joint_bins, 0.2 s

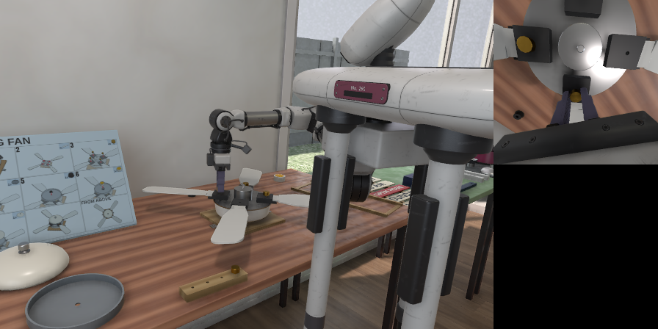R joints 25 108 -81 118 -70 89 16, 573 247 107, 0 0 -100, -98 21 0, 20. Torso joints 505. Base. Camera -510 637 490, 88 -39 -25, -40 -92 4

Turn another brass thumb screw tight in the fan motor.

128 129 127 128 129 127 220 28 128 128 128 128
